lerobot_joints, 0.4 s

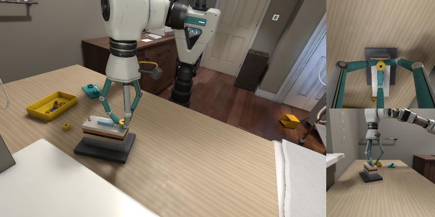R joints 117 12 -116 73 115 -77 71, 710 -32 894, -1 0 -100, 96 -30 -1, 18, tips 0 -15 199, 13 9 199, -15 7 199. Torso joints 255. Base. Camera 1042 172 1214, -80 -22 -55, -35 93 14
{"j1.pos": 116.5, "j2.pos": 11.9, "j3.pos": -115.5, "j4.pos": 72.6, "j5.pos": 115.3, "j6.pos": -76.8, "j7.pos": 70.5, "grip.pos": 11, "thumb_x.pos": 0.0, "thumb_y.pos": -14.7, "thumb_z.pos": 198.6, "index_x.pos": 13.1, "index_y.pos": 8.7, "index_z.pos": 198.7, "middle_x.pos": -14.6, "middle_y.pos": 7.3, "middle_z.pos": 198.8, "t1.pos": 255.4, "forward.pos": 0.0, "left.pos": 0.0, "turn_left.pos": 0.0}

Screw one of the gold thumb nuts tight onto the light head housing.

{"j1.pos": 121.0, "j2.pos": 9.1, "j3.pos": -123.4, "j4.pos": 71.9, "j5.pos": 122.9, "j6.pos": -72.1, "j7.pos": 126.7, "grip.pos": 2, "thumb_x.pos": 0.0, "thumb_y.pos": 3.7, "thumb_z.pos": 192.0, "index_x.pos": -10.7, "index_y.pos": -4.2, "index_z.pos": 188.0, "middle_x.pos": 9.5, "middle_y.pos": -4.8, "middle_z.pos": 188.7, "t1.pos": 253.7, "forward.pos": 0.0, "left.pos": -0.1, "turn_left.pos": 0.0}
